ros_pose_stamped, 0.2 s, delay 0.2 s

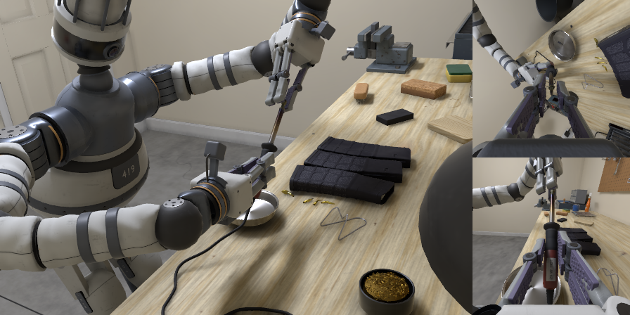R 478 -71 115, 1 100 -9, 100 -1 5, 20. L 470 50 197, 3 -76 -65, 51 57 -64, 18. Camera 853 -731 499, -48 76 -43, 86 50 -9
right_pose: {position: {x: 0.4781, y: -0.0708, z: 0.1152}, orientation: {x: -0.513, y: -0.532, z: -0.492, w: 0.460}}
right_gripper: {position: 0.0202}
left_pose: {position: {x: 0.4704, y: 0.0497, z: 0.1971}, orientation: {x: 0.234, y: 0.877, z: -0.401, w: 0.124}}
left_gripper: {position: 0.0180}

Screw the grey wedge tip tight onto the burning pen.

right_pose: {position: {x: 0.4781, y: -0.0707, z: 0.1154}, orientation: {x: -0.511, y: -0.531, z: -0.503, w: 0.452}}
right_gripper: {position: 0.0000}
left_pose: {position: {x: 0.4699, y: 0.0484, z: 0.1984}, orientation: {x: 0.101, y: 0.903, z: -0.412, w: 0.062}}
